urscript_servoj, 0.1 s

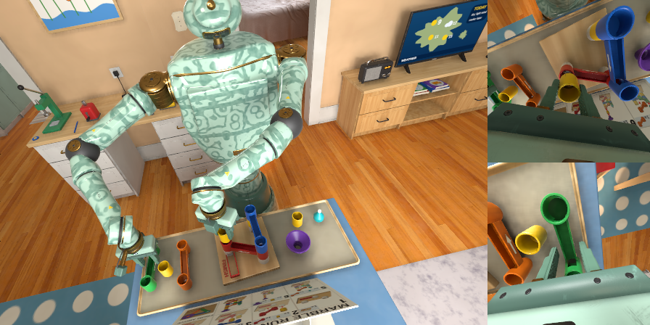R joints 72 59 -94 87 -123 79 9, 457 -389 49, -1 -1 -100, -2 -100 1, 40. L joints 85 -15 -95 50 115 -100 64, 480 -113 154, 0 1 -100, 54 84 1, 36. Torso joints 409. Base. Camera 883 -35 814, -72 4 -69, 18 98 -13
servoj([1.2563, 1.0299, -1.6422, 1.5102, -2.1513, 1.3806, 0.1537]) # right
rq_move(163) # right
servoj([1.4880, -0.2583, -1.6515, 0.8792, 2.0135, -1.7495, 1.1238]) # left
rq_move(172) # left
set_torso([0.409])
set_base([0.000, 0.000, 0.0000])

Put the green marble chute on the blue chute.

servoj([1.2398, 1.0188, -1.6406, 1.4912, -2.1509, 1.3615, 0.1559]) # right
servoj([1.4759, -0.2705, -1.6554, 0.8674, 1.9998, -1.7366, 1.1195]) # left
rq_move(254) # left
